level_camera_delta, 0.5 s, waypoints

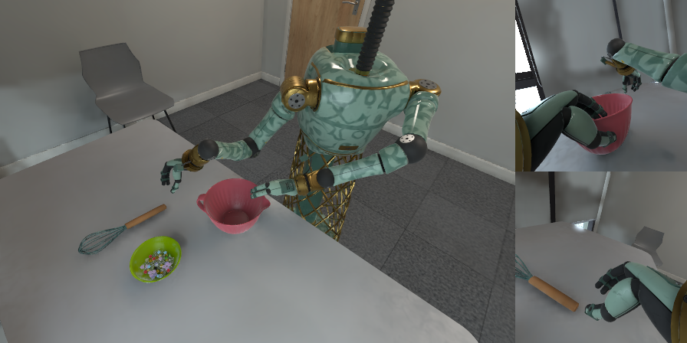R -254 552 513, -34 88 -33, -70 -1 71, 30, tips 13 18 105, 18 61 105, 3 60 105. L 20 547 490, -65 69 30, 71 42 57, 27, tips 12 -20 105, 18 -59 105, 3 -59 105. Camera 1385, 2 69 73, 100 -3 0

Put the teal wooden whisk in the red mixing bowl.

R461532463500500499501t500500500i500500500m500500500 L500500500500500500485t500490500i500507500m500508500
